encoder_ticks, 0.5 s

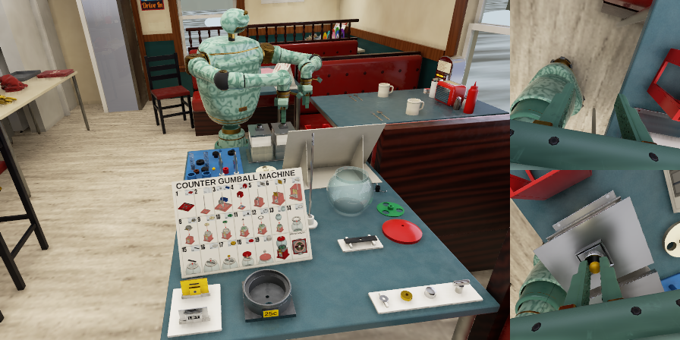R joints 93 8 -89 72 -130 107 -15, 537 -6 183, 0 0 -100, 72 -70 0, 14. L joints 74 60 -70 122 118 -117 -20, 413 265 179, 0 0 -100, 87 -49 0, 56. Torso joints 302. Base. Camera 1827 -1095 778, -73 51 -46, 59 81 -4
3105,2134,1033,2868,574,3263,1876,14,2892,2728,1251,3436,3391,715,1817,56,302,0,0,2048

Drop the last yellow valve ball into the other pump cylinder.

3110,2134,1034,2867,577,3268,1873,26,2892,2728,1251,3436,3391,715,1817,56,302,0,0,2048
